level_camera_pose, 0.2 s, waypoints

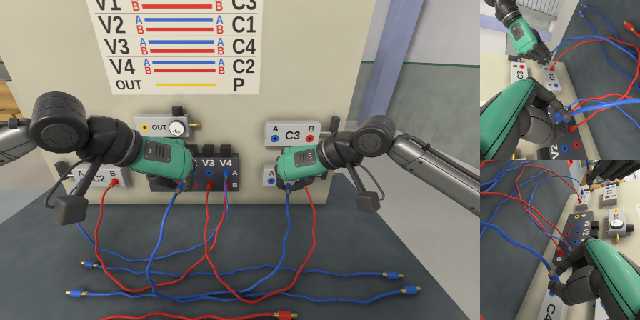R 118 284 406, 6 83 56, -100 1 9, 2, tips 18 35 124, 16 58 126, 7 45 63, -10 43 55, -22 42 51. L -124 241 344, -9 83 55, -99 -1 -16, 0, tips 11 -36 123, 18 -58 126, 7 -45 63, -11 -43 55, -22 -42 50. Base. Head 0 22. Camera 502, 0 46 89, 100 0 0
R529571351506583556400501509002t500500500i500500500m500500500r500500500l500500500 L469560336491583555401499484000t500500500i500500500m500500500r500500500l500500500 B500500500 E500500

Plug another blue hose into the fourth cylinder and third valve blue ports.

R528577358504583556400501506000t502529487i506469484 L473566347494583556401500490000t510467484i505535480r501500500
